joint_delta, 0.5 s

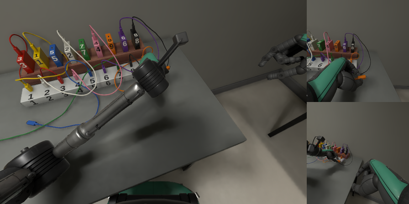R joints 3 42 32 119 93 -82 -3, 423 -301 190, 2 57 -82, 90 34 26, 13, tips 15 27 125, 15 67 126, 6 44 74, -10 40 66, -22 39 59. L joints 36 13 -51 115 -11 -87 103, 522 -37 94, 41 -50 -76, -79 -61 -3, 0, tips 16 -36 124, 16 -57 125, 7 -45 65, -10 -42 58, -22 -41 53. Torso joints 223. Base. Head 0 48. Camera 141 0 461, 55 0 -83, 0 -100 0

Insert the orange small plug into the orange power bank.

R500500500500500500500499t500500500i500500500m500500500r500500499l500500499 L570567520548588496296500t501493498i501507498m500500500r500499499l501500500 B500500500 E499499
